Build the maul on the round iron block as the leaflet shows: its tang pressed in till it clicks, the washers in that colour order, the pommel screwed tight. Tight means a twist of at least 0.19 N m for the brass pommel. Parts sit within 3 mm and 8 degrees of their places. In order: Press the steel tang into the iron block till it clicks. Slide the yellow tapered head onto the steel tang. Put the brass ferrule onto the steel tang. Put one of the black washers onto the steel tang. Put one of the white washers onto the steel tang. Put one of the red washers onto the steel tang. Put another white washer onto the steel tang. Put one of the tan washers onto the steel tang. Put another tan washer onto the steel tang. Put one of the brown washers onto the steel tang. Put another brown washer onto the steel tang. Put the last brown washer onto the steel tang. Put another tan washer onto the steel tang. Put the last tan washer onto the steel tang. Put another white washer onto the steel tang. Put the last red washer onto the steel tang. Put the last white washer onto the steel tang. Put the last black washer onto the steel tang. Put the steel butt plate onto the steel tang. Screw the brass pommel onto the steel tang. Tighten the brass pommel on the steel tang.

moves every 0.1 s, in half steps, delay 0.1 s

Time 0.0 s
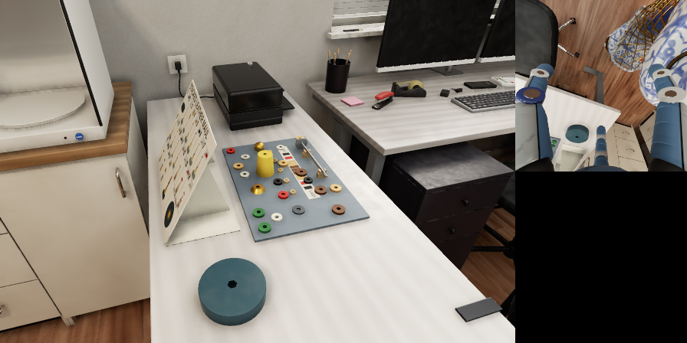C535 R529592244500600500402500481142t500418647i571541647m429541647e488518175

hold
R500496500
R500484500e500484500
R500468500e500466500
R500456500e500456500
R500448500e499456498
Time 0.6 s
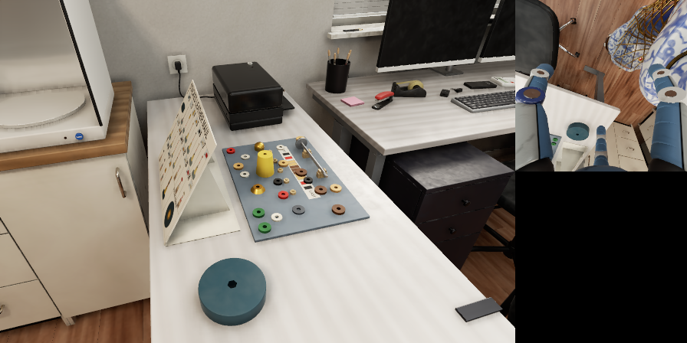C535 R529586244500600500402500481142t500418647i571541647m429541647e488512175

R500446500e499456498
R500450500e500456500
R500458500e500456500
R500458500e501456502
R500456500e500456500
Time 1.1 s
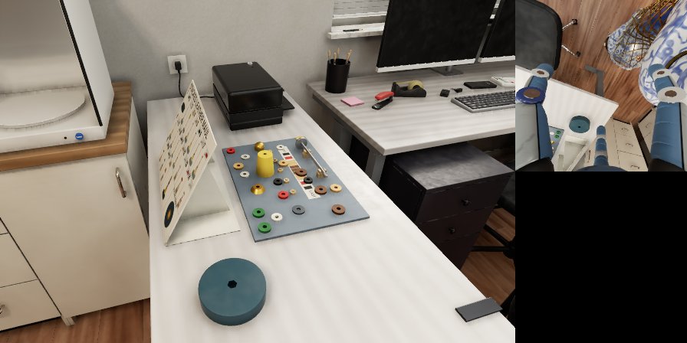C535 R529575244500600500402500481142t500418647i571541647m429541647e488503174

R500456500e500456500
R500460500e501456502
R500468500e501456502
R501482502e501470502
hold
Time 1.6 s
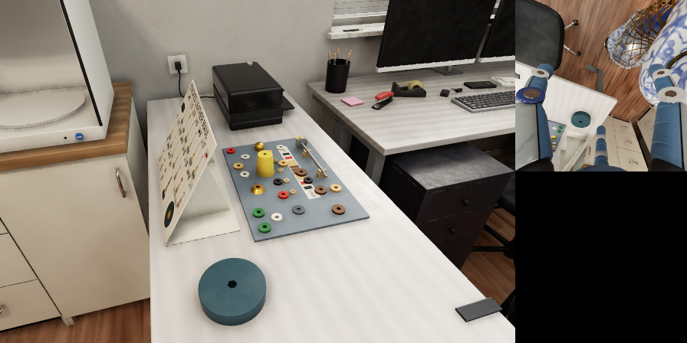C535 R530565244500600500402500481142t500418647i571541647m429541647e489490175

hold
hold
hold
hold
B501502498
B504507494
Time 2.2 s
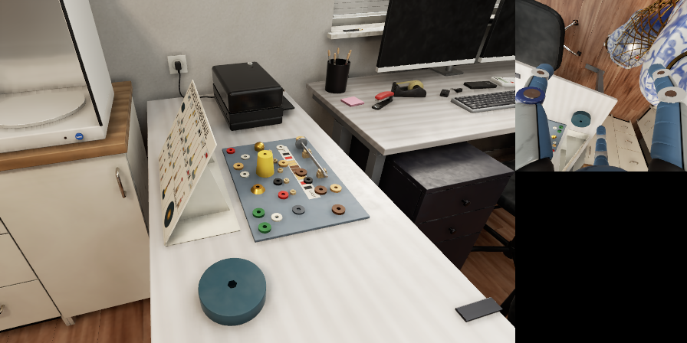C535 R530565244500600500402500482142t500418647i571541647m429541647e488490175

B508514488
B513521481
B517528474
B522534468
B525540463
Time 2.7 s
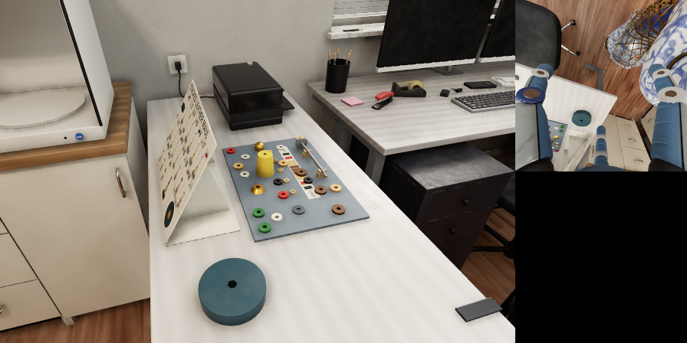C535 R522565245500600500401500488142t500418647i571541647m429541647e479490177

B529545458
B532550454
B535554450
B537557447
B539559445
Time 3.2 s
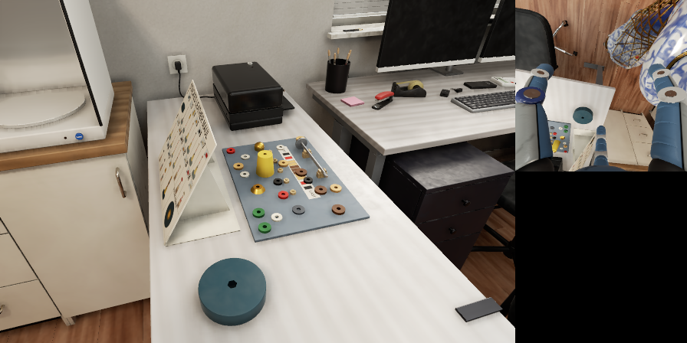C535 R501564249500600500400500506142t500418647i571541647m429541647e444490191

B540561444
B540561443
B540561443
B540560443
B539559445
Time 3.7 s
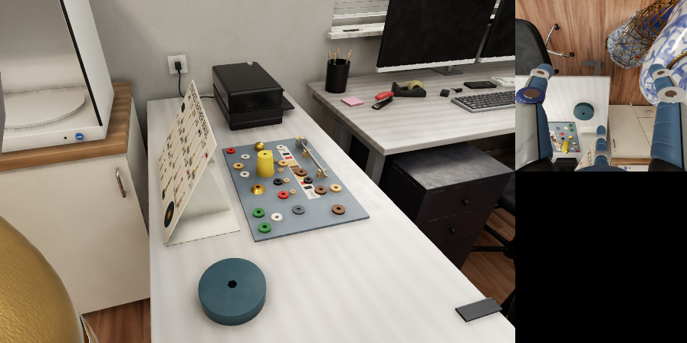C535 R481564257500600500403500525142t500418647i571541647m429541647e418490209

B537556448
B534553451
R501500498 B531549455
B528544459
B524539464
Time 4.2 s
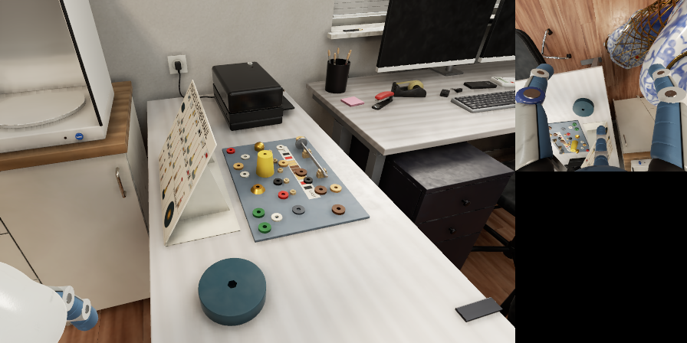C535 R463564268500600500409500542142t500418647i571541647m429541647e392490233

B520533470
B516526476
B512519482
B508512489
B504506495
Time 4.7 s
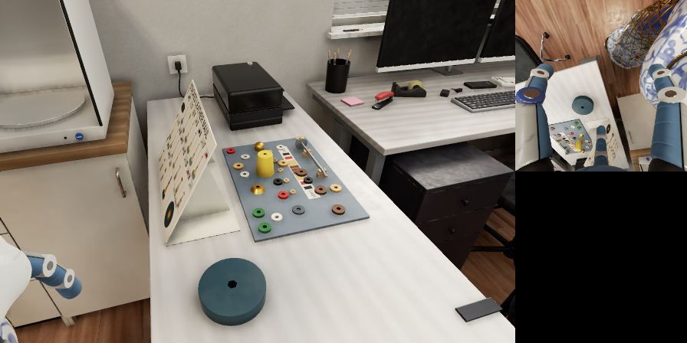C535 R455564275500600500413500550142t500418647i571541647m429541647e379490249

B503504496
B507508490
B514514482
B521521475
B527526468
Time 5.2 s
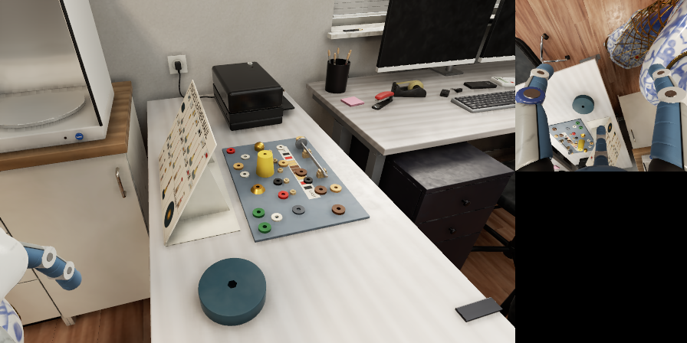C535 R454564278500600500416500554142t500418647i571541647m429541647e377490253

B532531460
B537535454
B542539449
B546543445
B549546441
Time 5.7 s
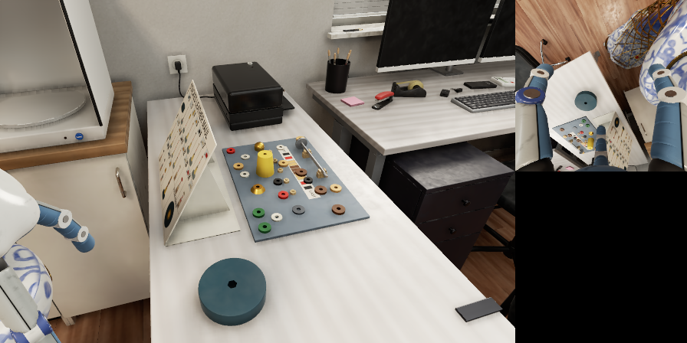C535 R449564290500600500425500566142t500418647i571541647m429541647e370490277

B551548438
B553549436
B554550436
B554550436
B553549436
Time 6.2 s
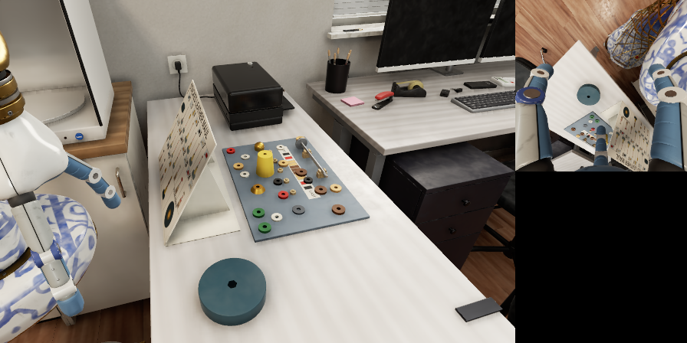C535 R446564309500600500442500582142t500418647i571541647m429541647e365490314

B551547438
B548545442
B545542446
B541539451
B536535456
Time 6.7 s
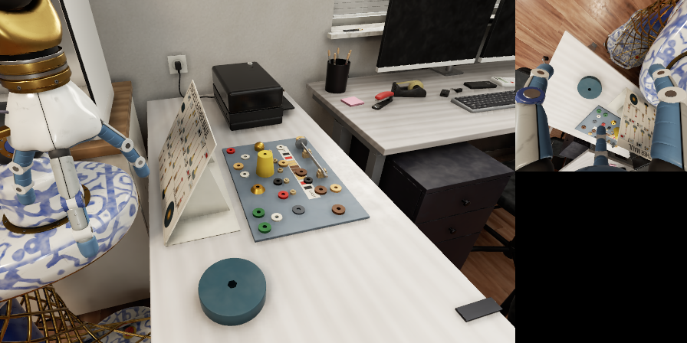C535 R447564327500600500461500592142t500418647i571541647m429541647e369490349

B531530462
B525525469
B519519476
B513513484
B507507491
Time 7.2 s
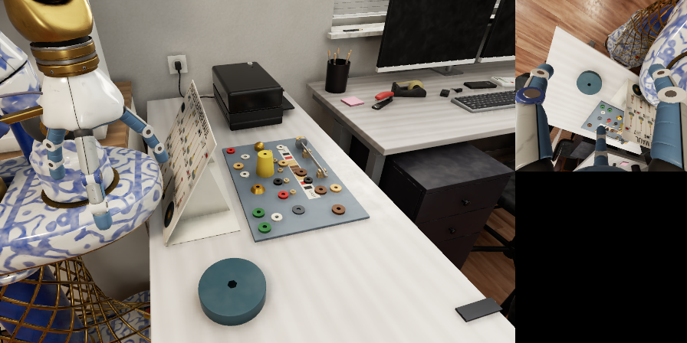C535 R449564337500600500472500596142t500418647i571541647m429541647e375490370

hold
hold
hold
hold
R511500518496496499500t500503500i497499500m503498500
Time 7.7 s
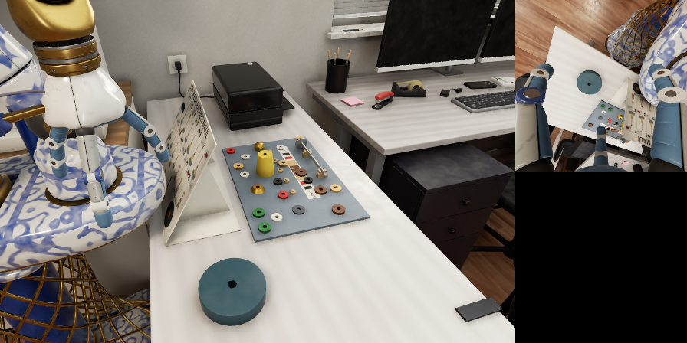C535 R449564338500600500473500596142t500418647i571541647m429541647e376490373

R524500537493490498500t500509500i492496500m507496500
R538498560489484499500t500512500i490494500m510494500
R548498574485480498500t500510500i491494500m509495500
R553498585483478496500t500507500i491494500m509495500
R554500589484476496500t500505500i491495500m509495500
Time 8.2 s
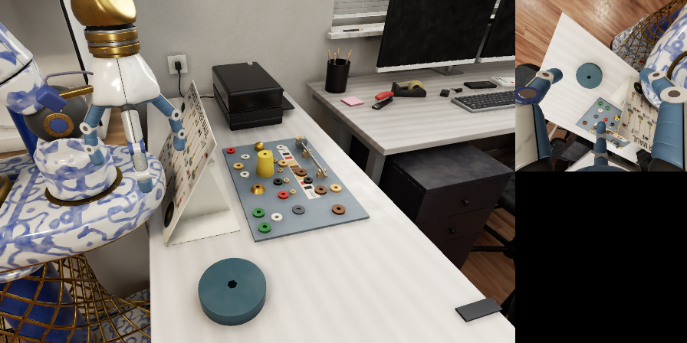C535 R459564353502599489459511591118t500433647i558533647m442533647e378489375

R556500589484476496500t500505500i491495500m509495500
R558500588484474496500t500506500i491495500m509495500
R556500589485472500500t500507500i491495500m509495500
R556498587486472502500t500508500i490495500m509495500
R556498587488470501500t500508500i490494500m510494500
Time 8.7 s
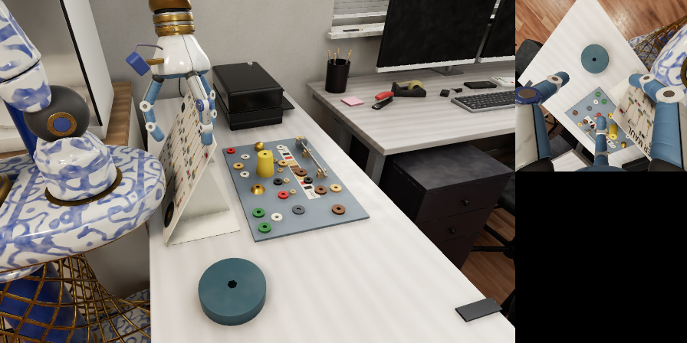C535 R472565374506597476441523578093t500441647i545526647m455526647e387486379

R554500587488468503500t500508500i490494500m510494500
R554502587487468505500t500508500i490494500m510494500
R556506589487468505500t500508500i489494500m511494500
R556512587486468504500t500511499i489493499m511493499
R555516585488468503500t500512499i489493499m511493499
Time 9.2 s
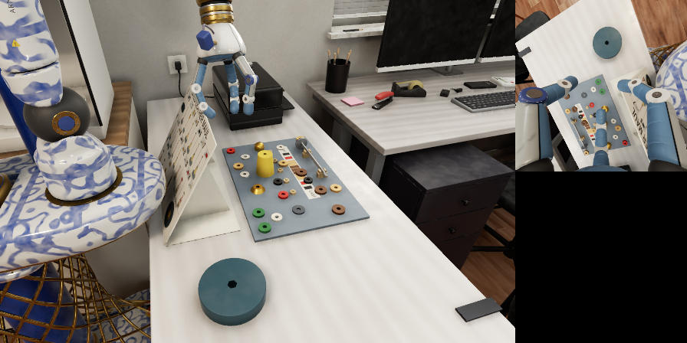C535 R487566397510594466421528555060t500454647i529517647m470517647e404483392

R555524583493468506500t500512500i489494500m511494500
R557532582496470507500t500511500i496498500m504498500
R556538579500472508500t500512500i496498500m505498500
R553544577502472508500t500512500
R552550573503474510500t500505498i490494496m510494496
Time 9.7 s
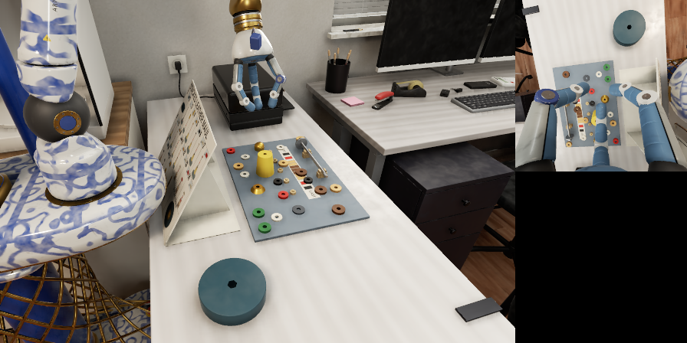C535 R502575420513593465407524528029t500476647i518511647m482511647e423488412

R552554571503474510500t500501500i499499500m501499500
R552558571504474507500t500502499i498499499m502498499
R551558567504474507500t500512496i489494494m511494494
R551560567506476507500t500500501i502502501m498501501
R551562567508478506500t500499501i501500501m499501501
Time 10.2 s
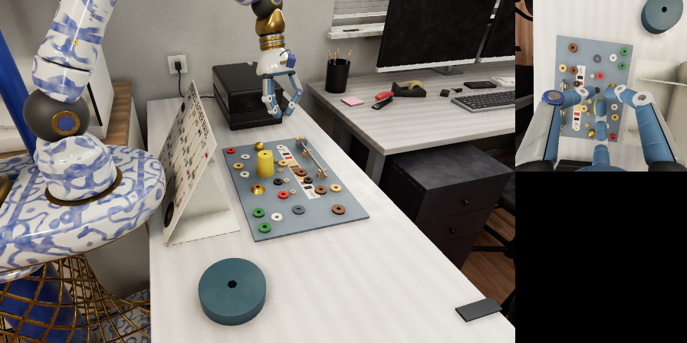C535 R514589438512594469401515508009t500484644i509505643m491505643e436497423

R550562565512478505500t500496503i508504504m492505504
R548562564517478504500e548548525
R549564562519480501500e546548519
R550566564519480501500
R549566562519480501500
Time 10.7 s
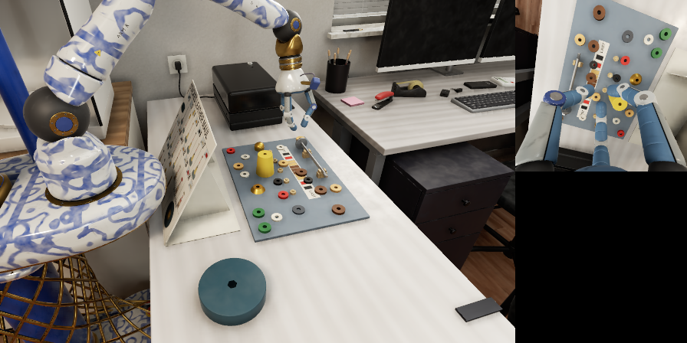C535 R527608457512598484401510489024t500480647i517509647m483510647e454513432

R547568560519480501500
R546566558519482501500
R543566555519482501500
R536566542515486500500
R528562530510492499500
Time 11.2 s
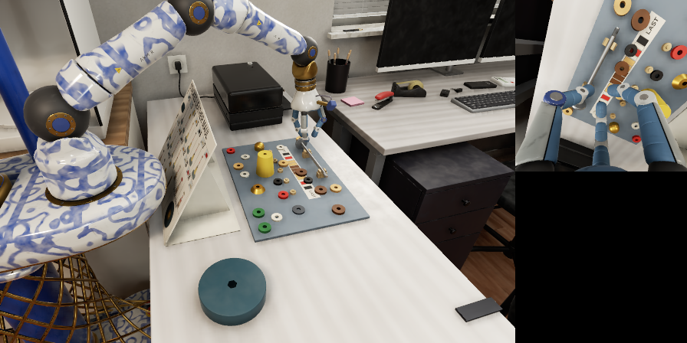C535 R537624472510599499403510476024t500480647i517510647m483510647e464528434

R519554518506496498500
R512542505
R506524498
hold
hold
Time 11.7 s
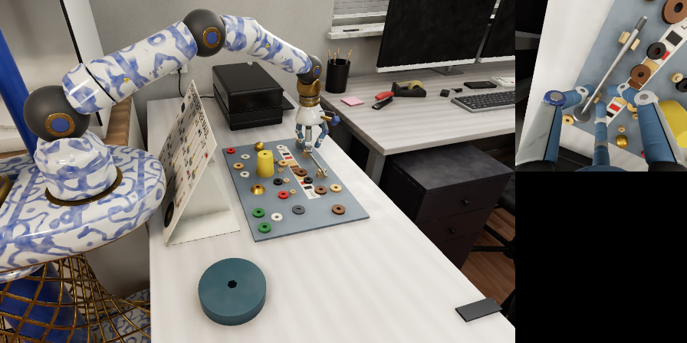C535 R540635475510599503404510473024t500480647i517510647m483510647e469540435

R500498500500500500500
hold
hold
R500514500501500502500
R498528501499500504500
R498534501499500504500
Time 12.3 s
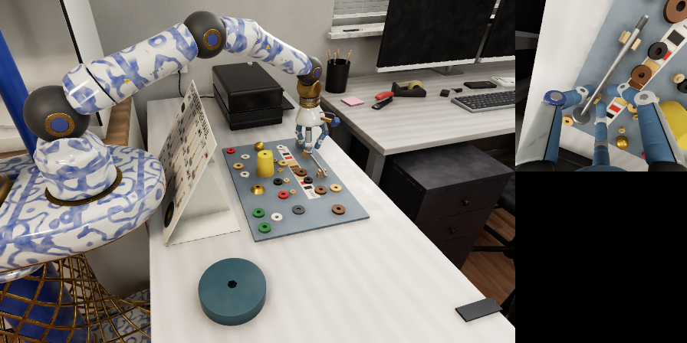C535 R540638475509600502404509473024t500480647i517510647m483510647e470542435

R498530501499500504500
R499524498
R500520500
R500512500
hold
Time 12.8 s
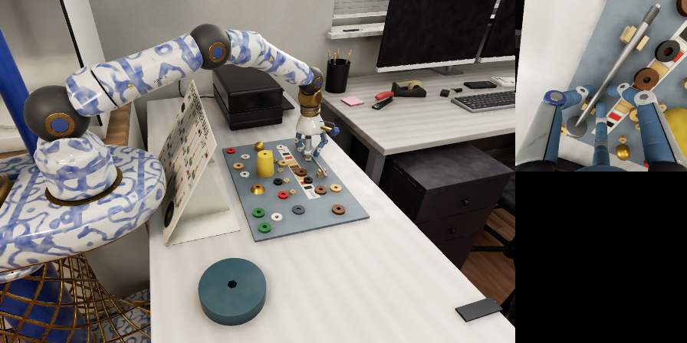C535 R540644475506600502404507473024t500480647i517510647m483511647e472547435

Rm500499500
hold
Rt500504500i497499500m502498500
Rt500506500i495498500m504497500
Rt500506500i495497500m504497500
Rt500501500i495497500m505497500
Rt500500499i495497500m505497500
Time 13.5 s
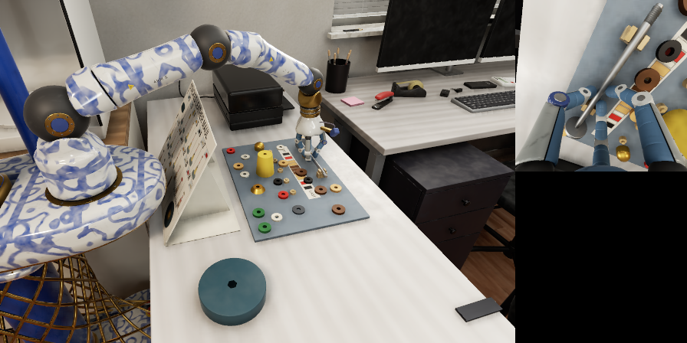C535 R540644475507600502404507473016t500484648i513508647m486509647e472547435

Ri494497500m505497500
Ri494496499m501499499
Ri494496499
Rt500508497i492494495m509494495
Rt500519490i480487484m522486485
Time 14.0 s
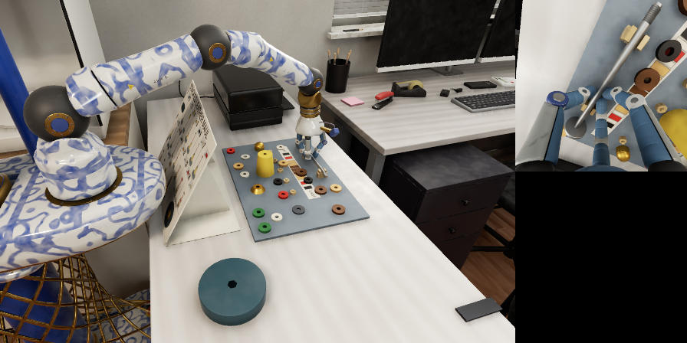C535 R540644475507600502404507473010t500483647i508506648m490507647e472547435

Rt500528483i470481472m531481474
Rt500529480i470480469m530481472
Rt500529481i470480470m529481473
Rm530481472
Rt500528482i471480471
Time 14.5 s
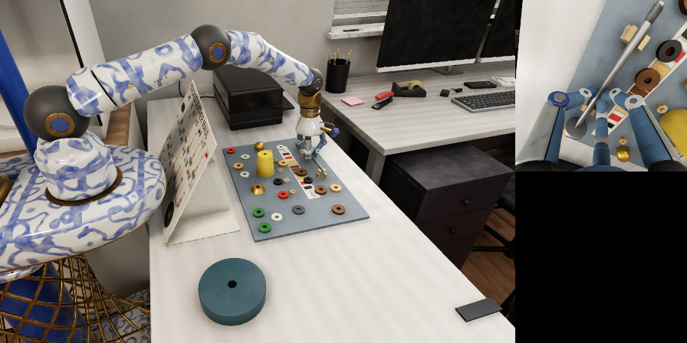C535 R540644475507600502404507473003t500485646i505504646m495505645e472547436

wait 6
R500482500
R499464498
R499442498
R499426496
R496428486501504502500i472479472e487454491
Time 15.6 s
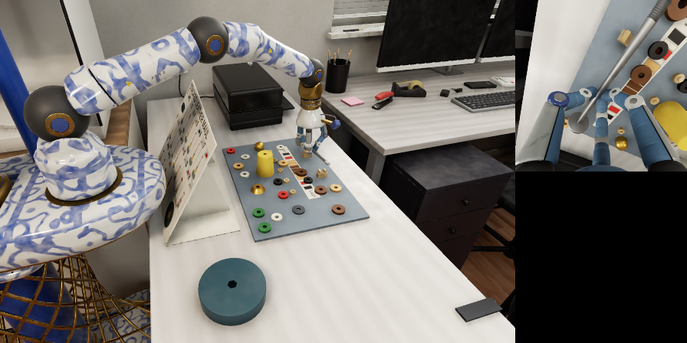C535 R540636475507600502404507473003t500485646i505504646m495505645e471543435

R493440475503512505500e490456484
R494462469506522509500
R495478466509530512500
R494490462510534514500
R491494457510536514500
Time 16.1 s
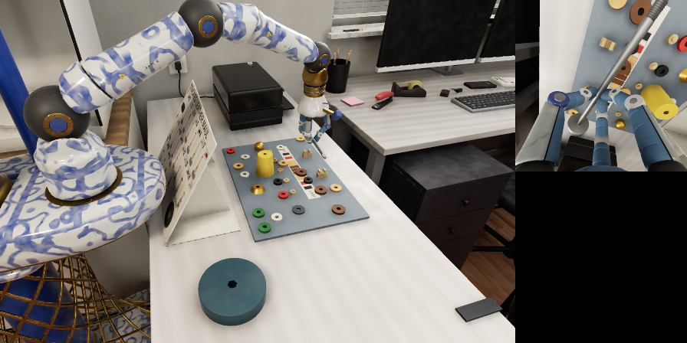C535 R539625468501600506400502491003t500485646i505504646m495504645e469533430

R490494455510536514500
R490494453510536514500
R490494453509536512500
R490494453509534512500
R490492453512534513500
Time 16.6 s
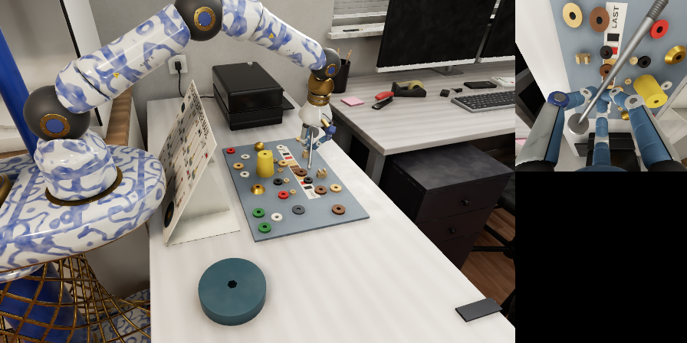C535 R536624455493598517404488526003t500485646i505504646m495504645e471527419

R489494451510536514500
R487492450508534514500
R487492452508532516500
R488492454507532521500
R488492454506532523500
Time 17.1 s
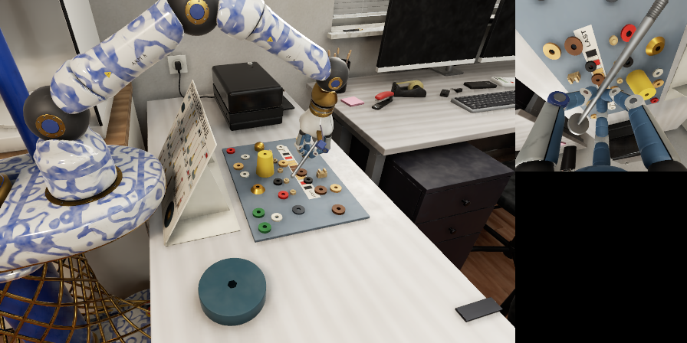C535 R533622443486595528419472552003t500485646i505504646m495504644e471523409

R486492454504530524500t499529481i473478472
R486492454504530524500e507506478
R486492454504530524500
R486492454506530523500
R485490450506530523500
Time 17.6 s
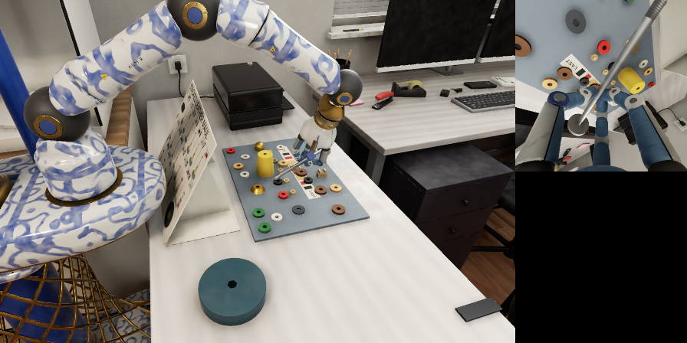C535 R529620432475589537444455570003t500485646i506504646m496504644e473524402

R483490451507530525500
R483490451505530526500
R484492453504530524500
R481492451506530523500
R481490451506530523500
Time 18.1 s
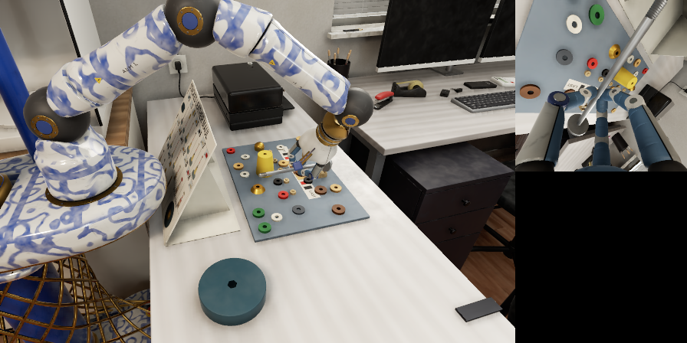C535 R524617419468581550477443579003t500485646i505504646m496504644e473525393

R481490451506530523500
R482492453507528525500
R480492454509528527500
R479492452511526526500
R479490452510526524500
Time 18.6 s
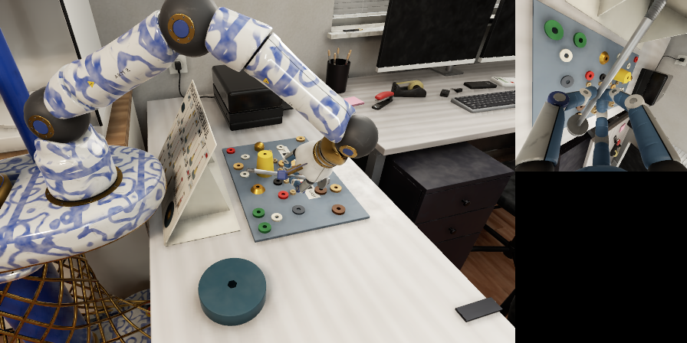C535 R520615408466571562508437577003t500485646i505504646m495504644e473526385

R479490452510528524500t499529480i473478473
R477492452511528526500t499529480
R477492452511526526500t499529480i474478473
R477492452511526526500t499529480
R476490455511528526500t499530480
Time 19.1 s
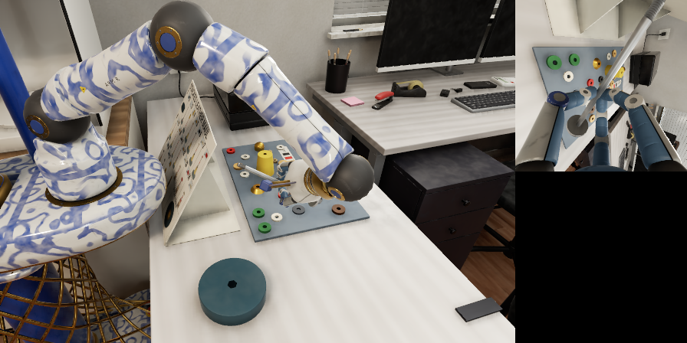C535 R514612395469555578544436563003t500485646i506503646m496504644e472529372

R476490455511528526500t499530480e494508469
R475492453511526526500t499530480
R474494455511526526500t499530480
R474494455510526524500t499530480
R472492456510528524500t499530480
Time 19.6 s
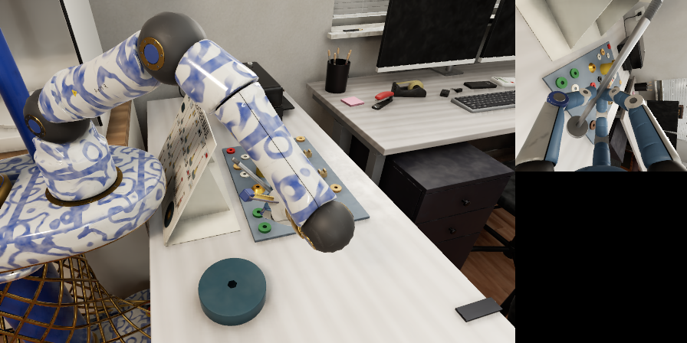C535 R508610384477542588569443545003t500485646i506503646m496504644e470530365

R474492455512528524500t499530480i474478474
R472494456514528521500t499530480
R472496458514530521500t499530480
R471494460514530521500t498530480
R470494458514528521500t498530480e467498453
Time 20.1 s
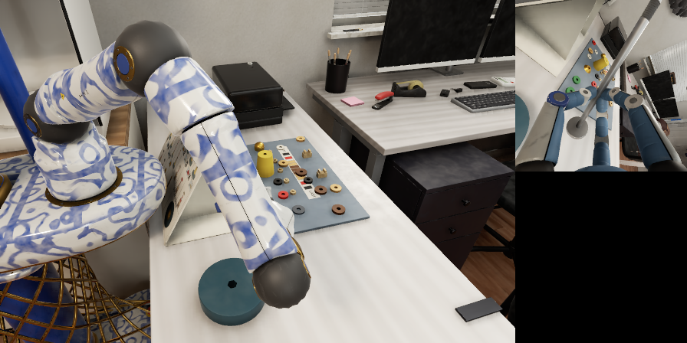C535 R501608373495528596588456518003t500485646i506503646m496504644e466531355

R470494458513528519500t498530480e465498451
R469496459513530519500t498530480e461496452
R470496462512530522500t498530480e457494455
R469494461514528521500t498530480
R469494459514528521500t498530480
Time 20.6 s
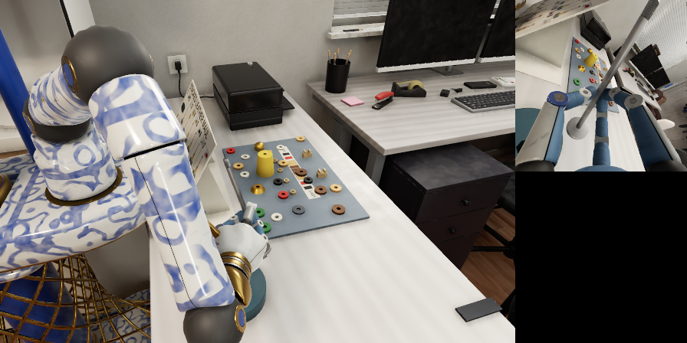C535 R493607361519517597596475486003t500485646i506503646m496504644e454530341

R472496462514530521500t498530480e455494462
R473496466514530521500t498530480e452492465
R473498468513528519500t498530480i475477474
R478504473511524518500t498530480
R484510477508520514500t498530480i475478475
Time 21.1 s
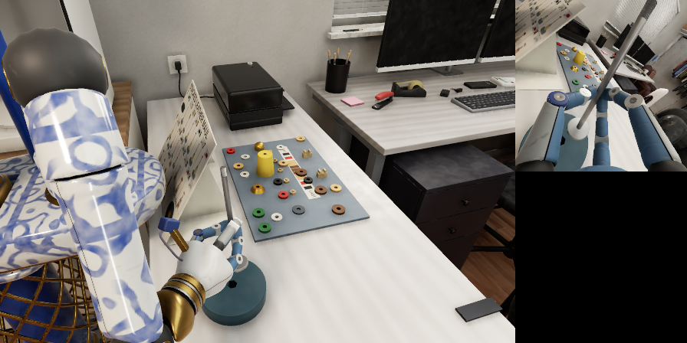C535 R488606352539511591592494461003t500485646i506503646m496504644e446529335

R487522483504512507500t498530480
R490532486t498530480
R494524493t498530480
Rt498530480
Rt498530480
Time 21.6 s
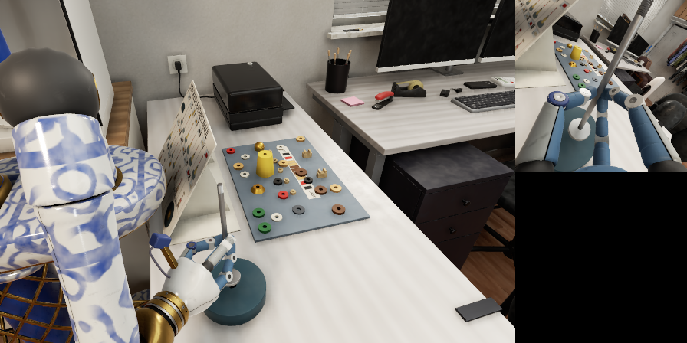C535 R485612349545511589589500455003t500485646i506503646m496504644e444533331

Rt498530480m528481472
R502500499502500501500t498530480i475479476
R502506501507500502500t498530480
R502512501511500503500t498530480e495524483
R505516503516500504500t498530480e487534474
